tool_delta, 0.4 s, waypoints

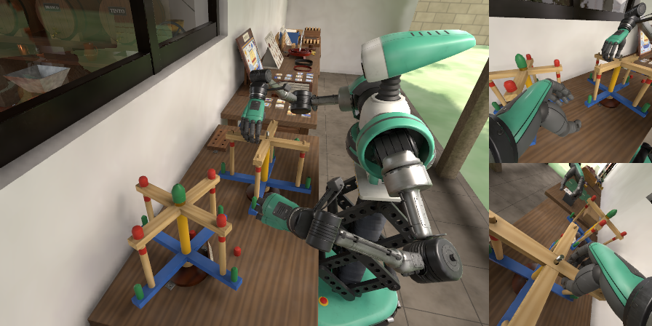R 59 512 933, 2 100 0, -25 0 -97, 28, tips 16 27 124, 21 70 125, 4 70 125, -13 70 122, -28 68 109. L 108 524 560, 15 76 63, 85 22 -47, 46, tips 15 -16 124, 21 -78 125, 4 -77 125, -13 -78 121, -28 -80 109. Base. Camera 774, 1 56 83, 100 -2 0

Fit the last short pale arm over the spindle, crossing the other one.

R500500486500500500517t499488500i500509500m500509500r500508500l500512500 L500500500500500500499t500500500m500500500r500500500l500500500 B500500500
